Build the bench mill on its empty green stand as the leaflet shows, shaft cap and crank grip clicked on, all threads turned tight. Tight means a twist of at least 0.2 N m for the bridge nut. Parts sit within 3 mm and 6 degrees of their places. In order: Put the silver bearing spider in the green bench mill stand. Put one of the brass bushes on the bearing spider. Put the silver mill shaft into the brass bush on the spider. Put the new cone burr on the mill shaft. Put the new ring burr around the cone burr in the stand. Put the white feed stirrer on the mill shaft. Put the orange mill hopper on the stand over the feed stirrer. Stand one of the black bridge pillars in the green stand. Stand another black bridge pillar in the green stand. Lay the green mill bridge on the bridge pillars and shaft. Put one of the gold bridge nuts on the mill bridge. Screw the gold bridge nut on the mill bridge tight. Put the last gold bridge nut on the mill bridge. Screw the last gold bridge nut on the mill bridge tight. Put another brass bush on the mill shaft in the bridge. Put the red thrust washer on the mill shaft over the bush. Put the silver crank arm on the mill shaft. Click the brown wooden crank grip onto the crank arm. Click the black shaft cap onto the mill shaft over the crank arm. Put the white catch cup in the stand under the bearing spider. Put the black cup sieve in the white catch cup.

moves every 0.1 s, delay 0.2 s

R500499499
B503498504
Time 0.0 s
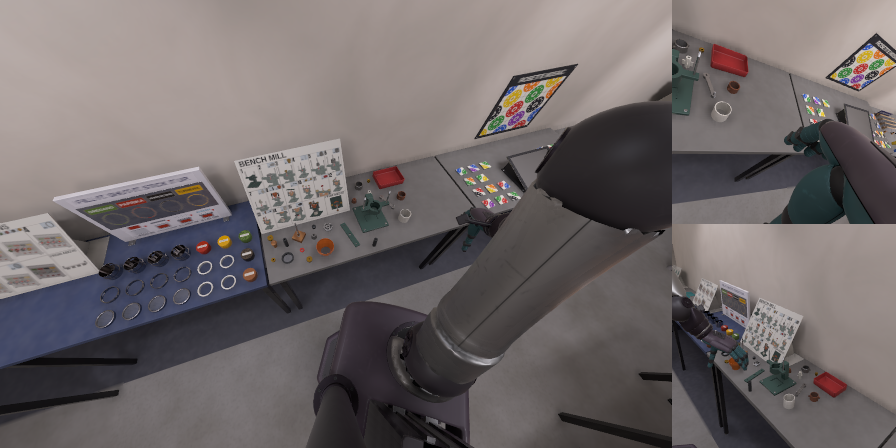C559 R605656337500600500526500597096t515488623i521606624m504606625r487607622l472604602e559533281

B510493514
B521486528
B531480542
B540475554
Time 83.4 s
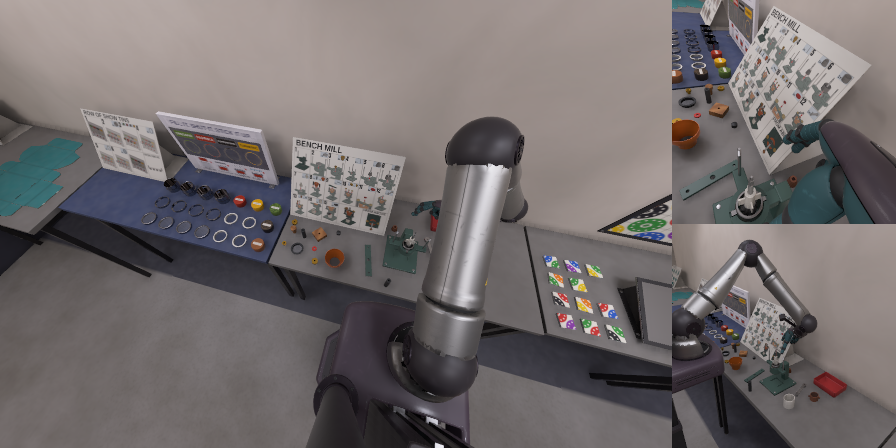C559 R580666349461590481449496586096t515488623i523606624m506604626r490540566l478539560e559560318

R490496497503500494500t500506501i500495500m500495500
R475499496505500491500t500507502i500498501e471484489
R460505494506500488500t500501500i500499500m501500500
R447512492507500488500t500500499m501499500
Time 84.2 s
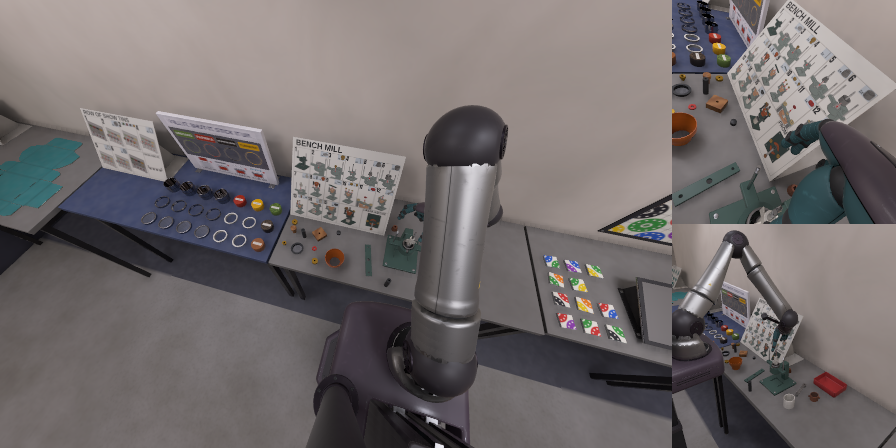C559 R562670347477597490449497586089t515495624i523599625m506599625r490540566l478539560e542551311

R440528490504500493500e463505497
R441529490503500494500e461510501
R441531491503500495500e458515502
R442532491503500495500e455519502
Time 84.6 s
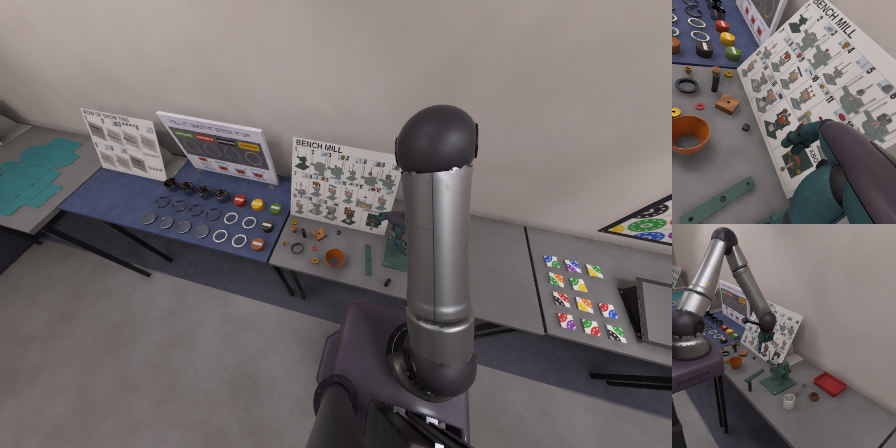C559 R545677345484599494448497586089t515495624i523599625m506599625r490540566l478539560e533550309

R442533491503500495500e452523501
R443534491503500495500e448526499
R444535492503500495500e445530496
R447536493503501496500e445533492
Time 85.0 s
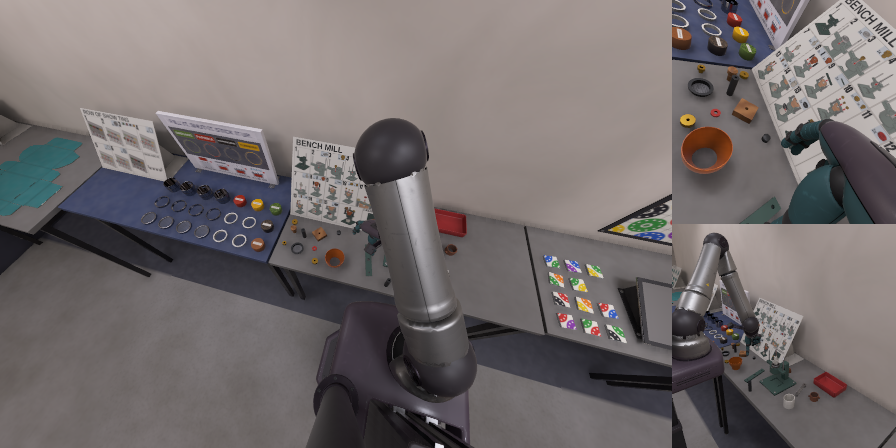C559 R526688343490599497448498585089t515495624i523599625m506599625r490540566l478539560e519556310

R451535493503501496500e447534488
R461532493503500496500
R472526495503500496500
R484516496
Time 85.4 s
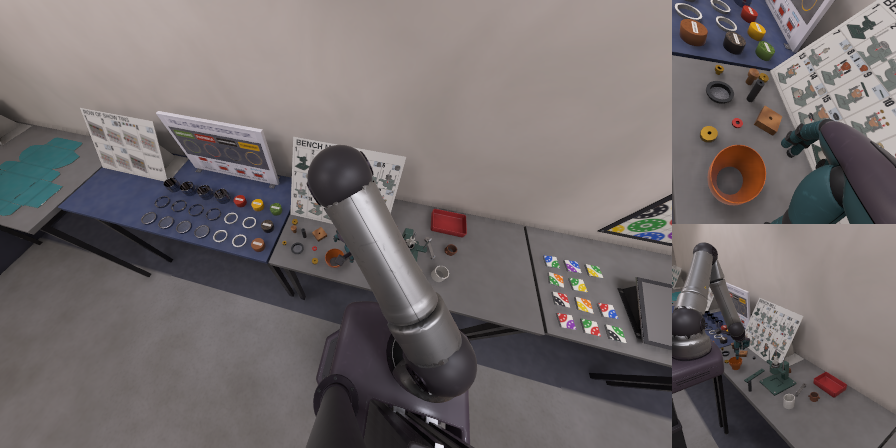C559 R508700341496600499448498586089t515495624i523599625m506599625r490540566l478539560e502566308

R493508498
hold
hold
hold
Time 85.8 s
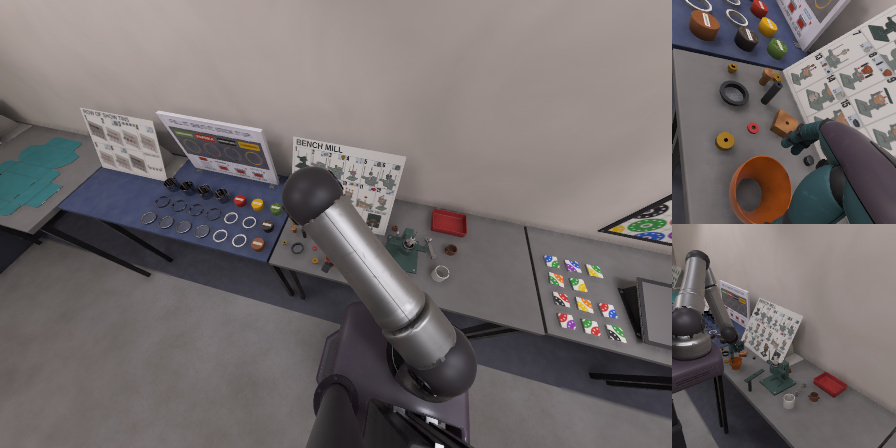C559 R501707340499600501448498586089t515495624i523599625m506599625r490540566l478539560e493573305

R501507499
R501515499
R501522499
R501522499
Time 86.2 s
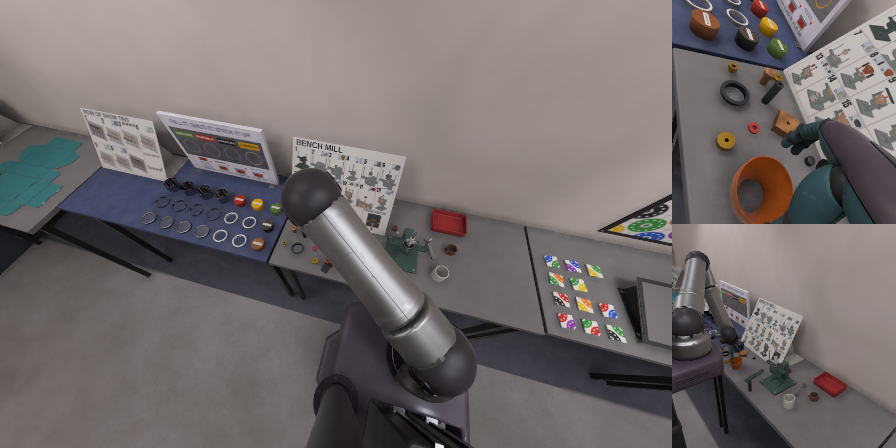C559 R501708340499600502448498586089t515495624i523599625m506599625r490540566l478539560e493574305

R501516499
hold
hold
Rt500506500i500494500m500495500
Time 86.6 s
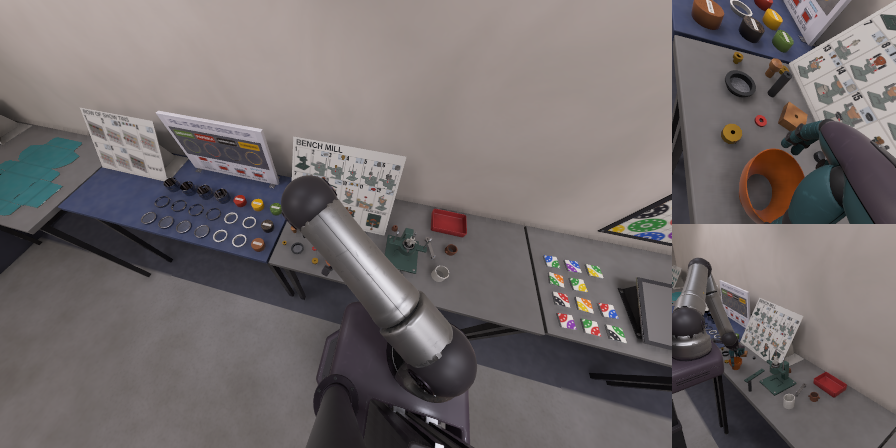C559 R501715340499600502448498586089t515495624i523599625m506599625r490540566l478539560e491581308

hold
Rt500506500i500494500m500495500
Rt500506500i500494500m500495500
Rt500506500i500494500m500495500
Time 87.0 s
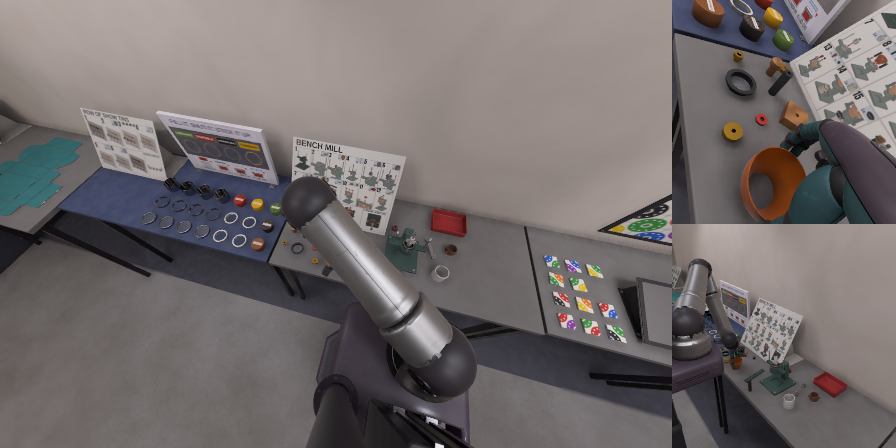C559 R501715340499600502448498586079t515500624i523593625m506594625r490540566l478539560e491582309

Rt500501500i500499500m500495500
Rt500504500i500498500m500499500
Rt500510501i500496501m500498500r500501498l501501499
Rt500515501i500493501m500496500r500500497l501501497
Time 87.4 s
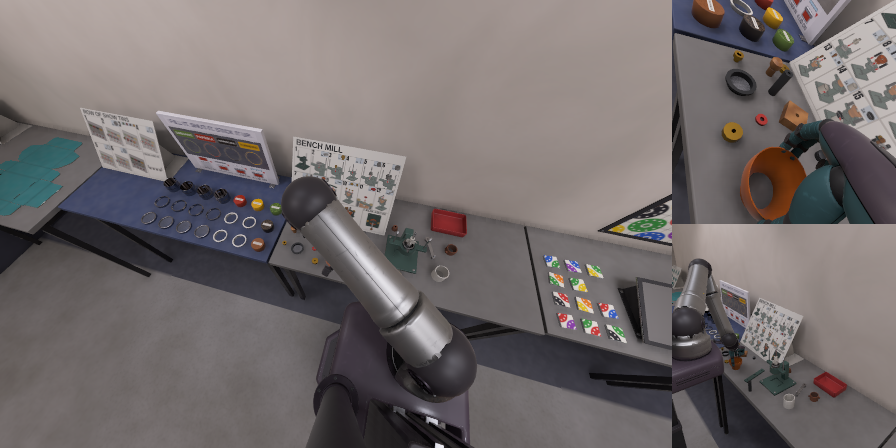C559 R501715340499600502448498586075t515501624i524591625m506591625r490540566l478539560e491582309

Rm500495500
Rt501513500i499492500r500500497l501500497
Rt501512500m500494499r500500497
Rr500500497l500500498
Rr500500497l500500498
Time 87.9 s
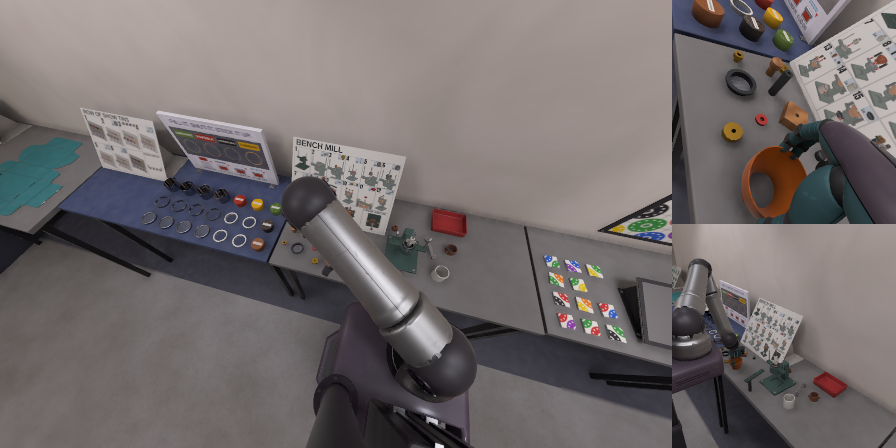C559 R501715340499600502448498586073t515503625i524591625m506591625r490540563l479540557e491582309

hold
Rt501513500m500495500r500501497l500501498
hold
R501495499
R501486499r499501499l500501498
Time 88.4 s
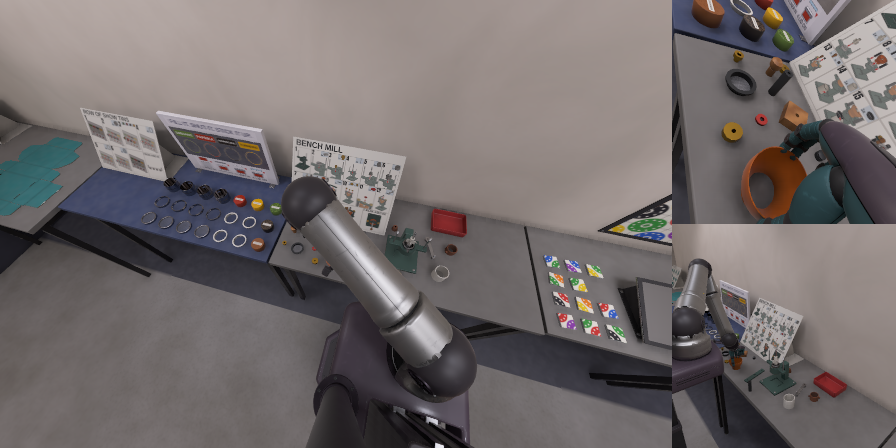C559 R501715340499600502448498586073t515503624i524591625m506591625r491540559l479540553e491582309

R506473499e508475492
R514462500e515463490
R522453500r500501499
R530448501
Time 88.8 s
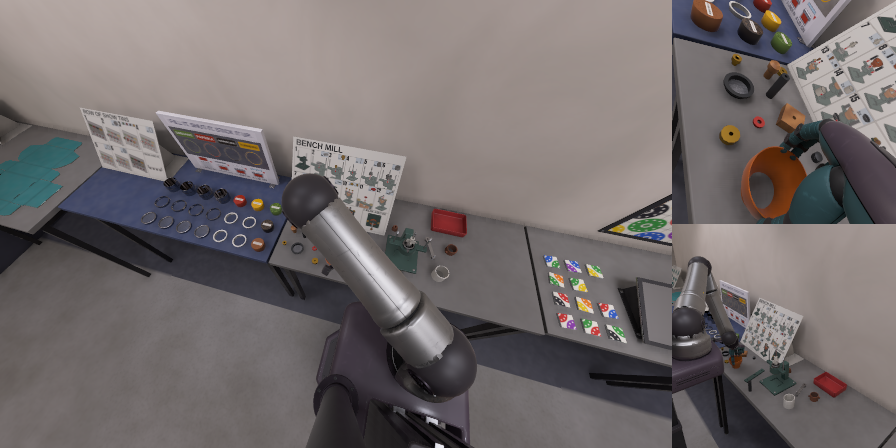C559 R502712340499600502448498586073t515503624i524591625m506591625r490541557l478541551e492578307

R535445501
R539444502
R540445501e550447478
R543446501e551450473
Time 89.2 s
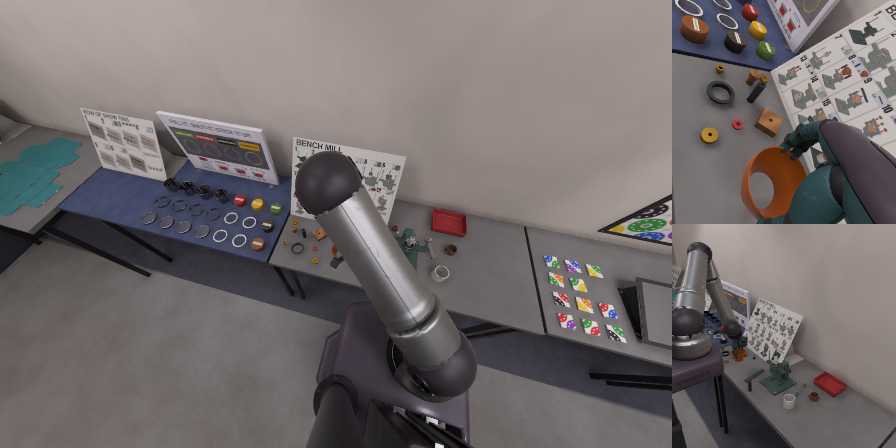C559 R510696341499600502448498586073t515503624i524591625m506591625r490542556l478541551e502562304

R544447501
R546449502
R549451502
R551453502
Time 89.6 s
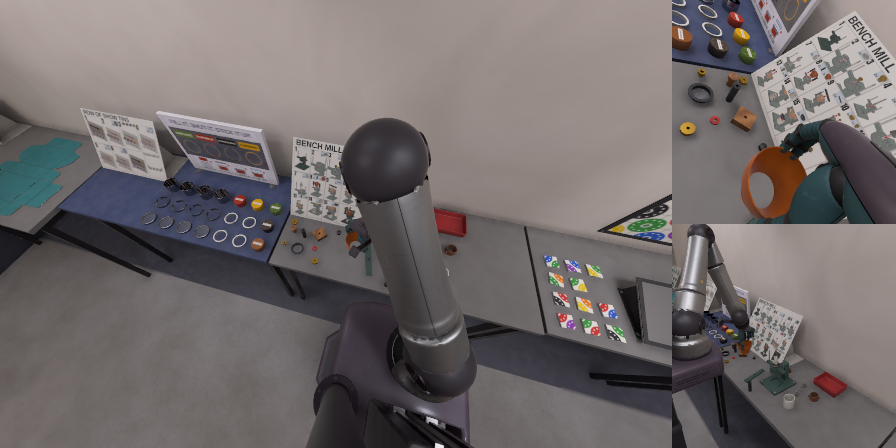C559 R523678342499600502448498586073t515503624i524591625m506591625r490542556l478541551e518545296

R553456503
R555459503e525484473
R558465503
R562471502
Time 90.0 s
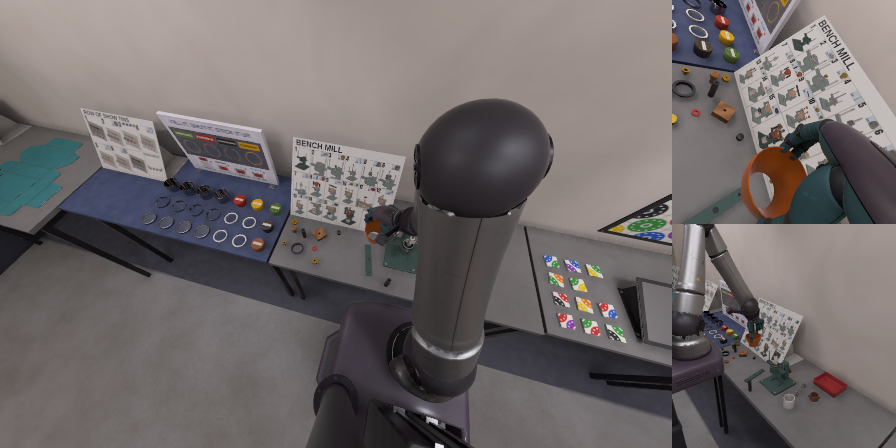C559 R539662343499600502449498586073t515503624i524591625m506591625r490542556l478541551e534534285

R563482502
R561495502
R551508502
R536518501
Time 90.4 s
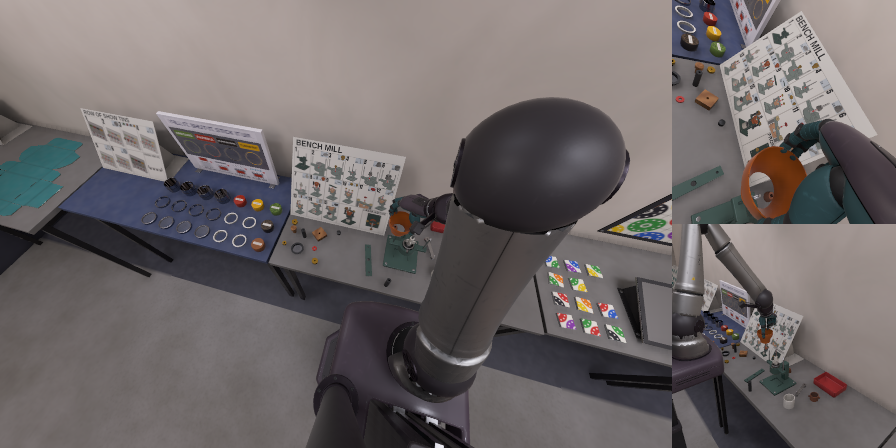C559 R558652345499600502448498586073t515503624i524591625m506591625r490542556l478541551e540532281

R521528500
R509537499
R503545499
R501548499
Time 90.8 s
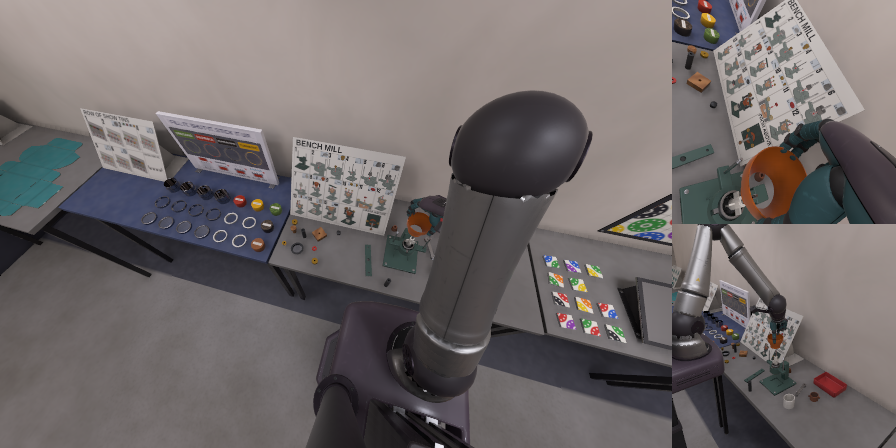C559 R572657345499600502448498586073t515503624i524591625m506591625r490542556l478541551e544537292

R501546498
R500540498
R500529498
R500517498
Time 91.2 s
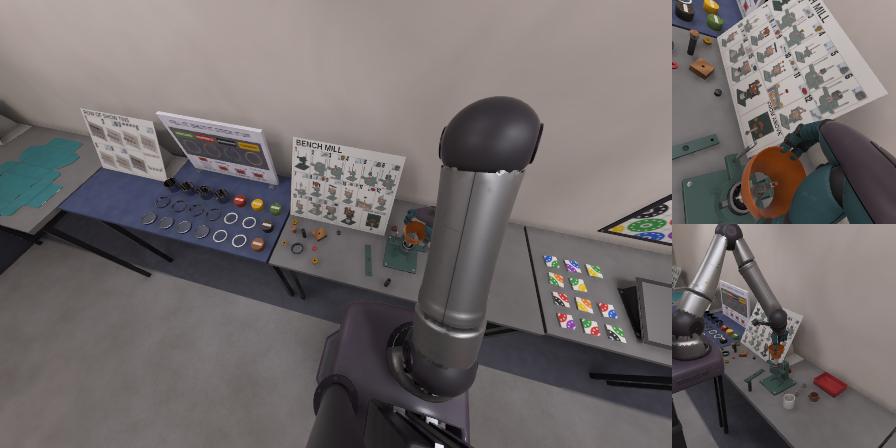C559 R572672345499600501448498586073t515503624i524591625m506591625r490542556l478541551e548546306

hold
hold
hold
hold
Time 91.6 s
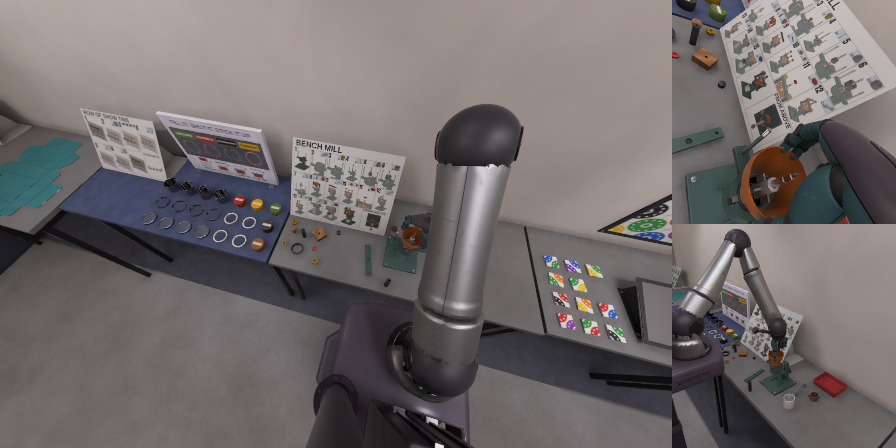C559 R572679345499600502448498586073t515503624i524591625m506591625r490542556l478541551e550552311

R501500499
R501501499
R501503499
R500504499
R500505499500501500500
R500506499e498507506
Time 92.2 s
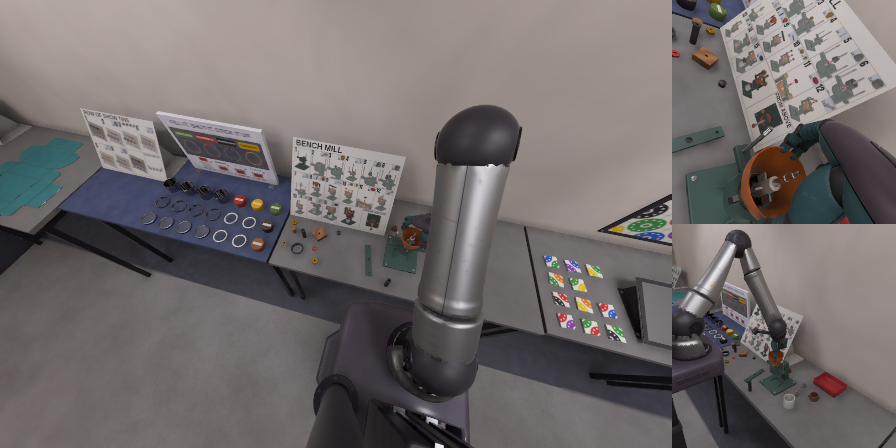C559 R572680345499600502448498586073t515503624i524591625m506591625r490542556l478541551e550552312

R500508499
R500509499
hold
R501503499
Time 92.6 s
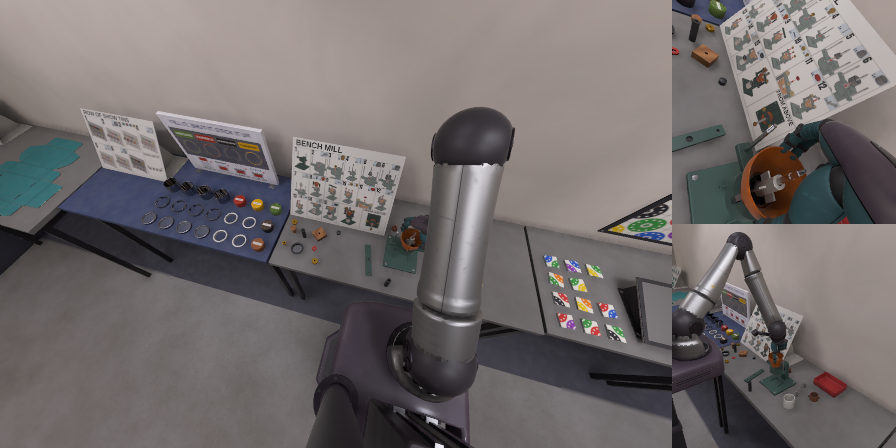C559 R572683345499600501449498586073t515503624i524591625m506591625r490542556l478541551e550554314

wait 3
Rt501506500i499496500m500497500
Rt499500500i500499500m500499500
Rt500498500i500502500m500502500
Rt500496500i500504500m500505500
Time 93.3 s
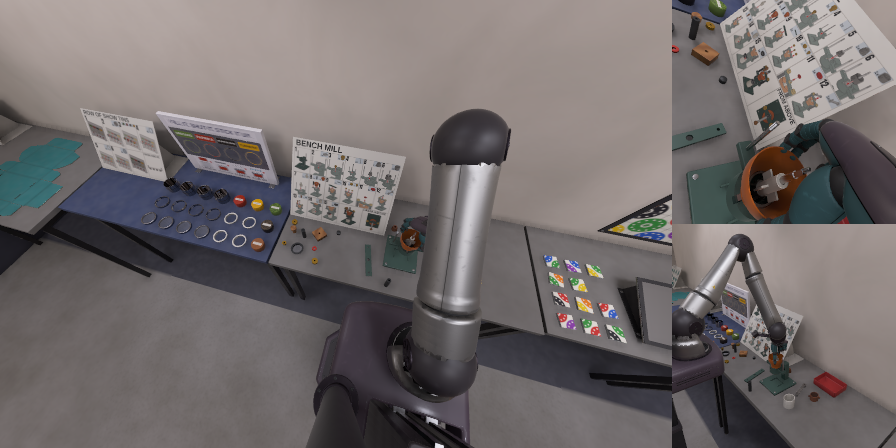C559 R572684345499600502449498586075t515501624i524591625m506591625r490542556l478541551e550555315

Rt500495500i500506500m500507500r500499502l500499501
Rt500497500m500504500r500497503l500498505
Ri500502500r500499506
Rr500499504
R500495499r500500503l501500502
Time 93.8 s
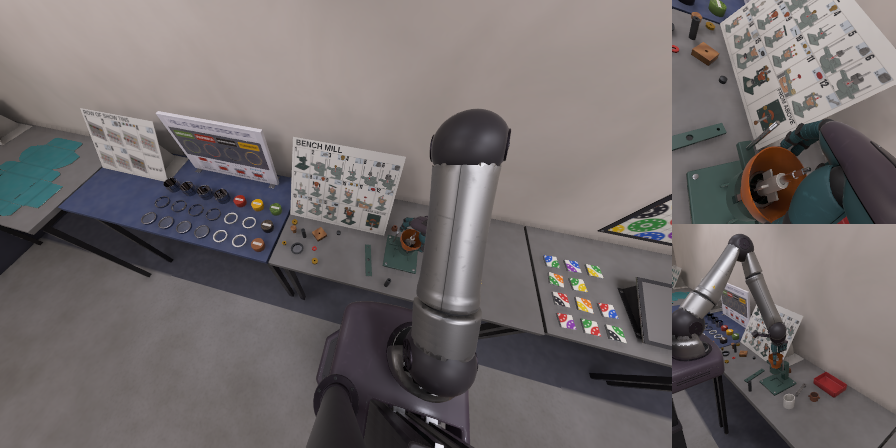C559 R572684345499600502449498586086t515496624i524597625m506597625r490540559l478540554e550555315

R500487499r500500502l501500502
R500475499r500500502
R500462499r500500502l500500502
R500457498r500500502l500500502
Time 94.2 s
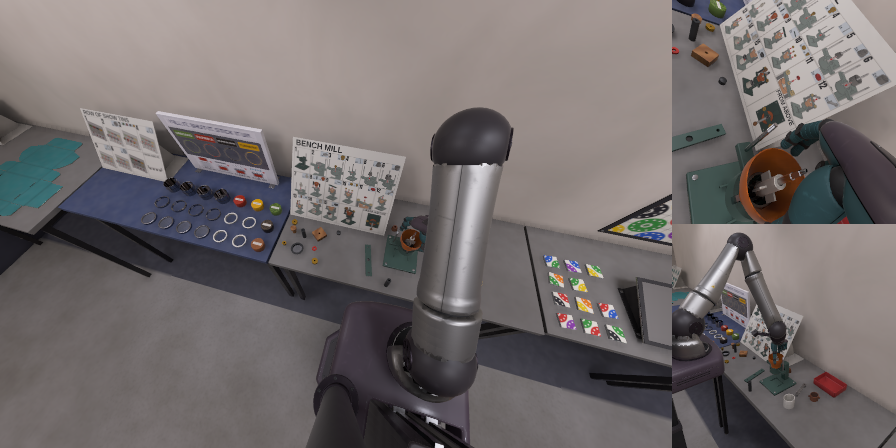C559 R572682345499600501449498586086t515496624i524597625m506597625r490540563l479539557e550554314

R501459498r500500502
R501469498
R501482499
hold
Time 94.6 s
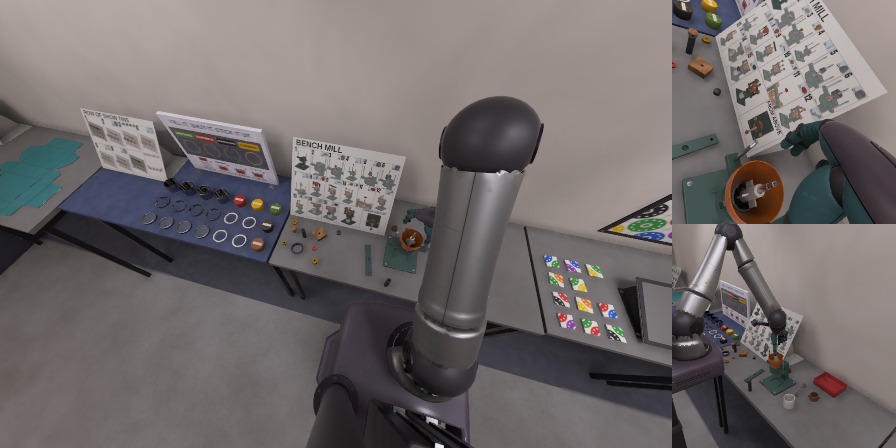C559 R572669345499600502449498586086t515497624i524597625m506597625r490540565l479539559e547545304

hold
hold
hold
hold
Rt500499500i499501500m500494500
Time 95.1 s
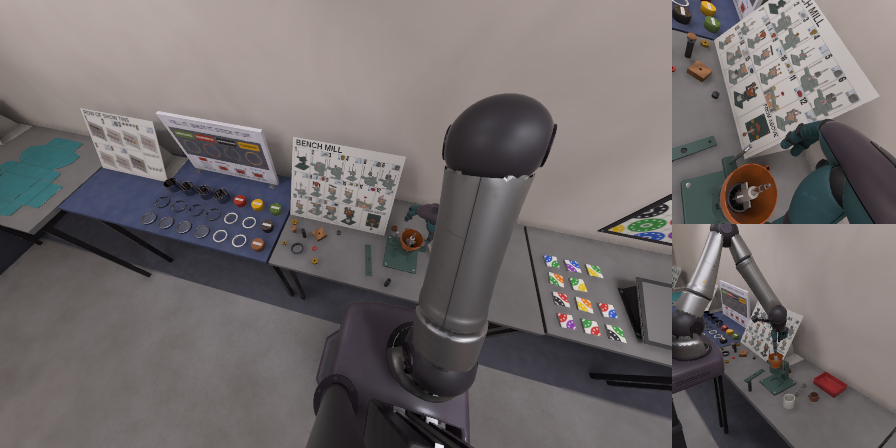C559 R572666345499600502449498586086t515497624i524597625m506597625r490540566l479539559e546542300

Rt500497500i496504500m499473492
Rt500494499i493507499m499452471
Rt500493499i493506499m500457455
Rm501477464
Rm501494480
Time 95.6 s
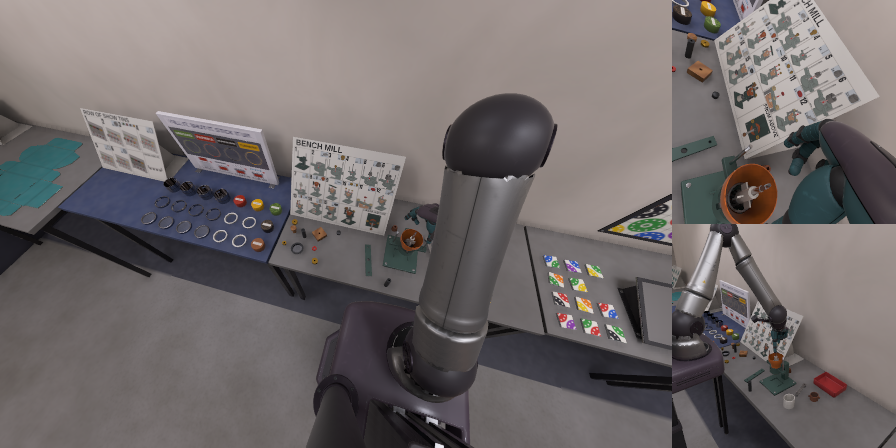C559 R572666345499600502449498586073t515492624i518604625m505556606r490540566l479539559e546542300

Rm501499492
hold
Rm500500498
hold
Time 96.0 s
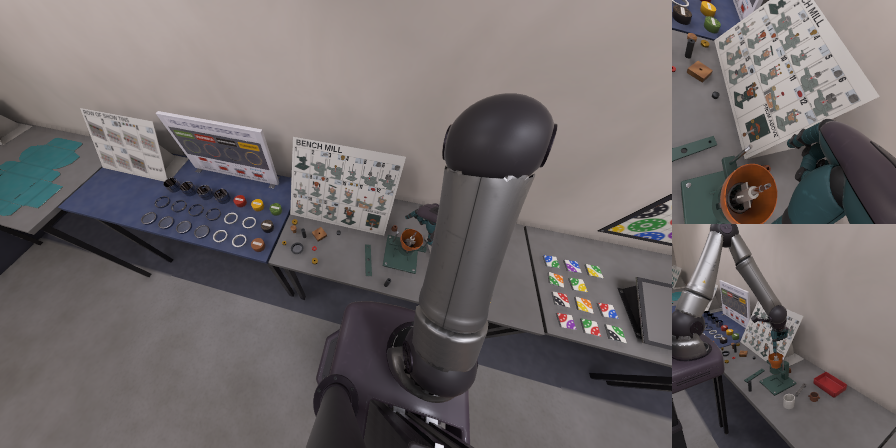C559 R572666345499600502449498586071t515488623i515604624m506543576r490540566l479539559e546542300

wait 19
R499497497500496501500t501515501i500489501
R498496494500493501500t501516501i500488501
R495501487500489501500t500514500i500487500
R491510479501489500500t500512500i500489500
R485523470501489500500t500515500i500488500
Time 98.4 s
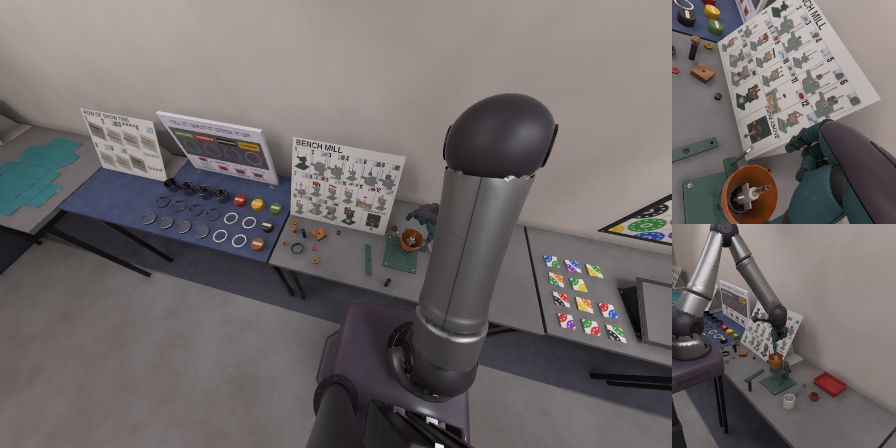C559 R572665344498600501445498584051t516502624i515593625m506543575r490540566l479539559e547542300

R481534465501491500500t500515500i500488500
R477543462500493501500t500512500i500488500e508524530
R477548461t500509500i500489500e509532536
R476551462500497500500t500504499i500493499m500500499e510539540
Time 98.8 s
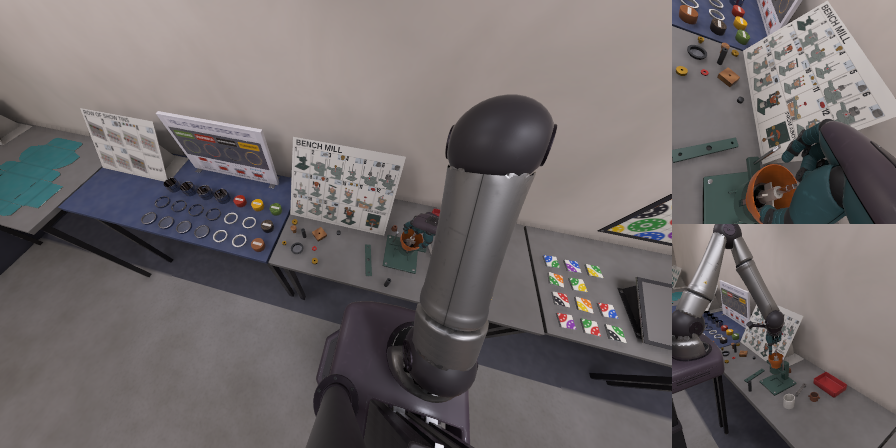C559 R568671337498600502436497577030t515517624i515580625m506543575r490540566l479539559e548544303

R477552463500498500500t499500500i500496500m500501500e511546542
R478552465t500504499i500494499m500500499e512553543
R480551469500499500500t501515497i502484496m500500497r500501498l500500498e511557541
R484544476t500502500i500497500m500500501r500501500l501500500
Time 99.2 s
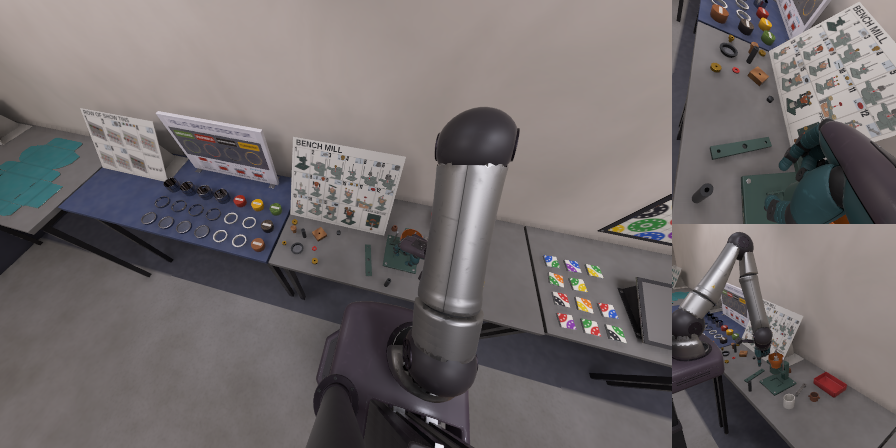C559 R560688325498600502433497574017t515524624i515569625m506544574r490540566l479539559e552556315

R489535483t501508498i501493498m500500499r500500499l500500499
R494521490t499492502i498509502m500500502r500500501l500500501
R497510494l500500501
Rr500500501
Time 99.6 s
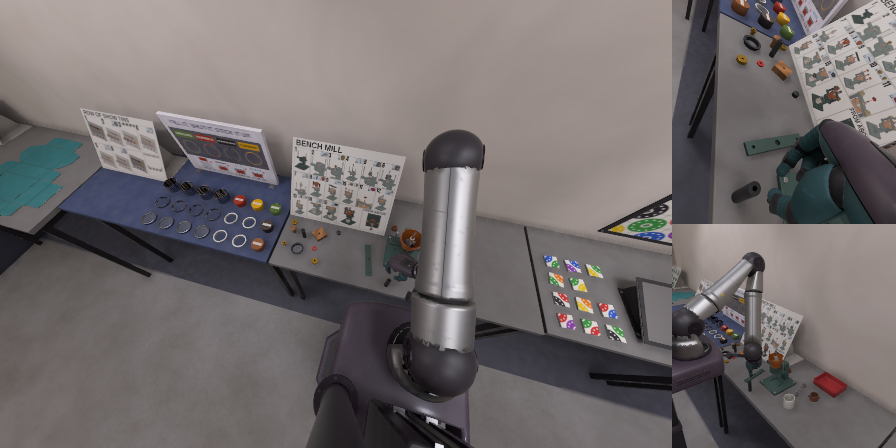C559 R554703316498600502432497574006t515531623i516561624m506543573r490541565l479539559e555573327

hold
hold
R500508499
R500516499501500500500
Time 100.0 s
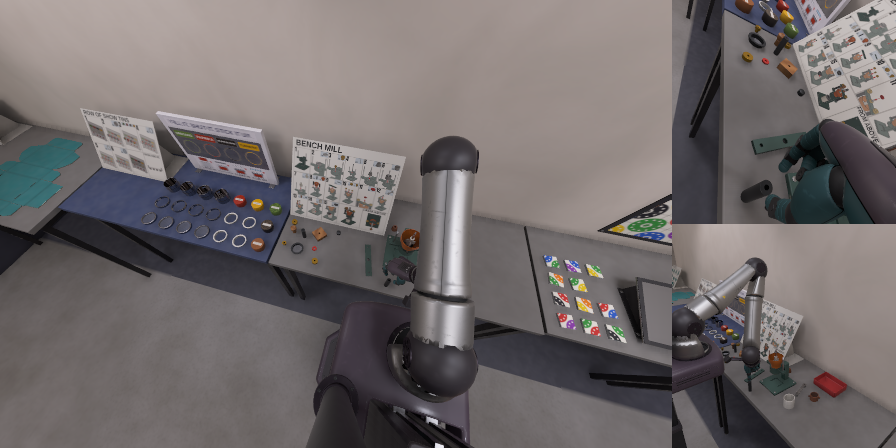C559 R553706315498600502432497574015t515525624i515568625m506544574r490540566l479539559e556576329

R500523499
R500523499
R501516499
hold
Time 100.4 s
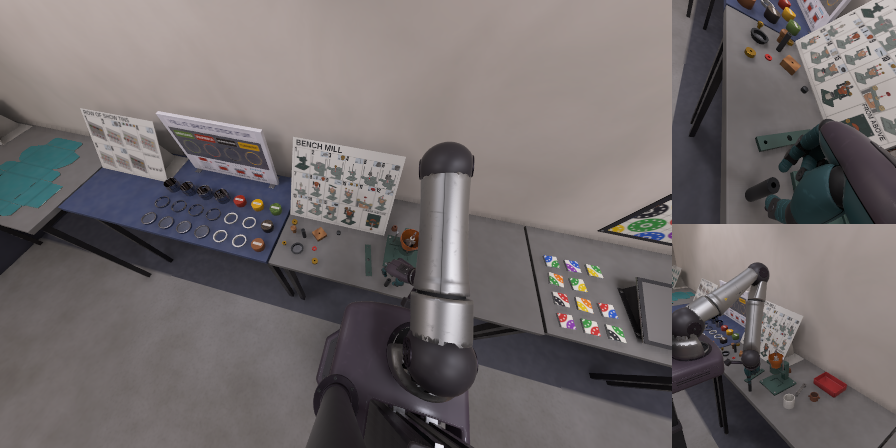C559 R553712315498600502432497574016t515525624i515568625m506544574r490540566l479539559e557584332

R500503499
Rt500506500i500496500
R500500499
Rt500506500i500496500
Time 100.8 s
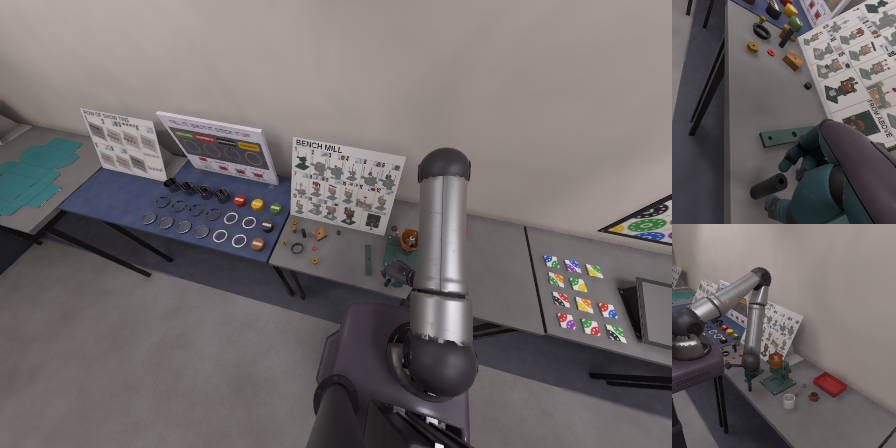C559 R553714315498600503433497574016t515525624i515568625m506544574r490540566l479539559e558586332

Rt500505500i500496500
Rt500504500i500496500
Rt500505500i500495500
Rt501503499i501497499
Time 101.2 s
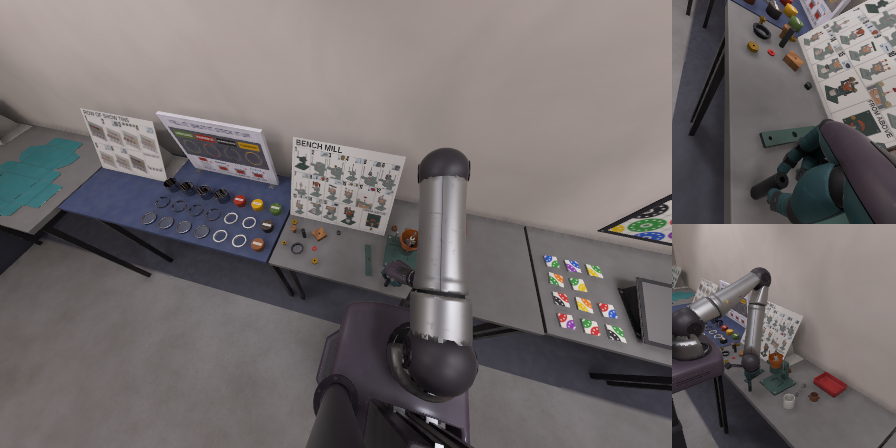C559 R553714315498600503432497574006t515532625i515563626m506543574r490540566l479539559e558586332

Rt501505498i501496498m500500497r500500497l500500498
Rt501507498i501494498
Rm500500497r500500497l501500497
Rm500500497r500500497
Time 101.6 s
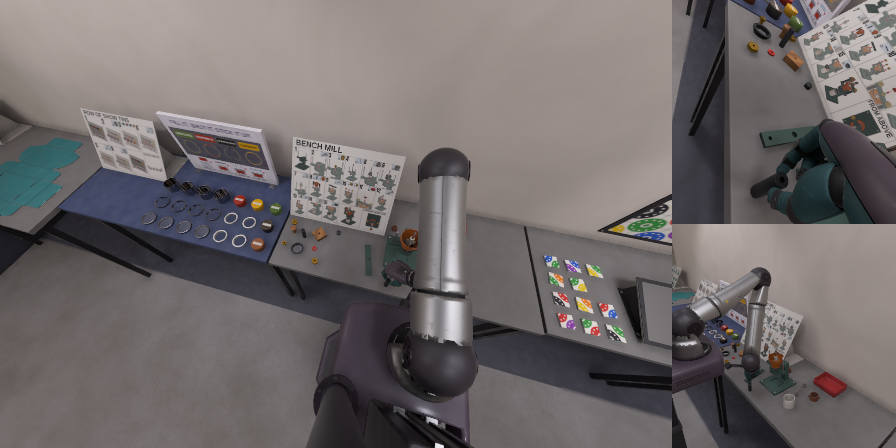C559 R553714315498600503432497574005t515533624i516562625m506544573r490541564l479539558e558586332

Ri501494499m500500497l500501498
hold
Rm500500498r499501499l500501498
hold
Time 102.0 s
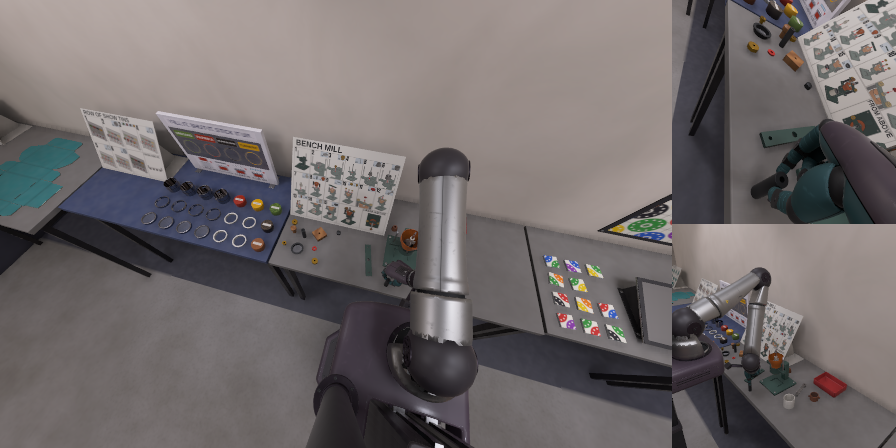C559 R553714315498600503432497574004t515533625i516562626m506544569r490540561l479540555e558586332

R501494499
R501484500
R502470503
R503455508e486447477
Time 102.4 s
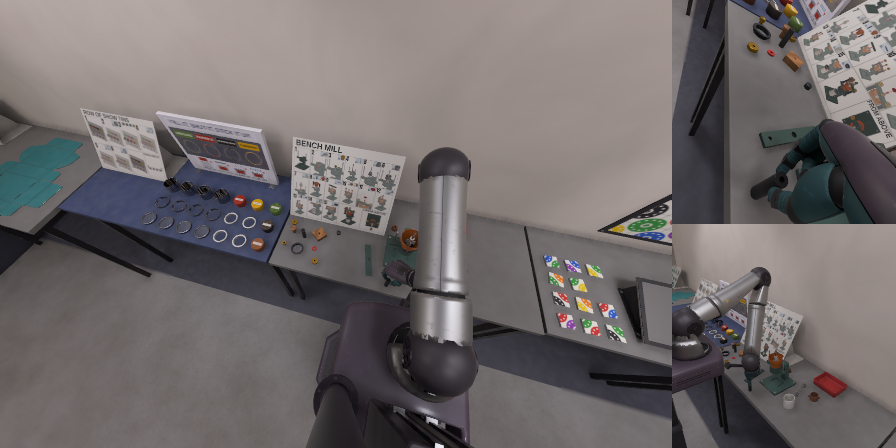C559 R553712315498600503432497574004t515533625i516562626m507544568r490541560l479541554e558584332

R505444514500501500500
R508437518
R510434521
R513434522
